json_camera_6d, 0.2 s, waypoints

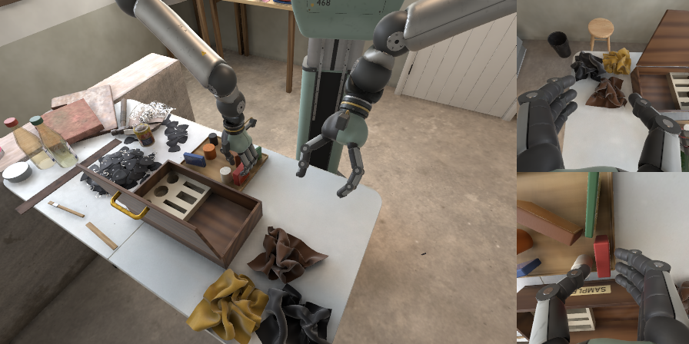R -62 -25 896, 4 67 74, 85 36 -38, 37, tips 0 -28 145, 23 26 147, 0 26 147, -23 26 147. L 137 16 584, -38 92 14, -82 -40 41, 79, tips 0 49 145, 23 -48 146, 0 -47 147, -23 -48 146. Base. Camera 729, -4 -67 -74
{"right": {"position": [-0.062, -0.025, 0.896], "rotation": [0.525, -0.643, 0.557, 0.850, 0.364, -0.381], "gripper": 0.037, "thumb": [0.000, -0.028, 0.145], "index": [0.023, 0.026, 0.147], "middle": [0.000, 0.026, 0.147], "ring": [-0.023, 0.026, 0.147]}, "left": {"position": [0.137, 0.016, 0.584], "rotation": [-0.430, -0.036, -0.902, -0.821, -0.401, 0.407], "gripper": 0.079, "thumb": [0.000, 0.049, 0.145], "index": [0.023, -0.048, 0.146], "middle": [0.000, -0.047, 0.147], "ring": [-0.023, -0.048, 0.146]}, "base": [0.000, 0.000, 0.000]}

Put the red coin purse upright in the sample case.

{"right": {"position": [-0.059, -0.014, 0.909], "rotation": [0.525, -0.641, 0.560, 0.850, 0.359, -0.386], "gripper": 0.036, "thumb": [0.000, -0.028, 0.145], "index": [0.023, 0.026, 0.147], "middle": [0.000, 0.026, 0.147], "ring": [-0.023, 0.026, 0.147]}, "left": {"position": [0.137, 0.017, 0.584], "rotation": [-0.430, -0.036, -0.902, -0.821, -0.401, 0.407], "gripper": 0.079, "thumb": [0.000, 0.049, 0.145], "index": [0.023, -0.047, 0.147], "middle": [0.000, -0.048, 0.147], "ring": [-0.023, -0.048, 0.146]}, "base": [0.000, 0.000, 0.000]}
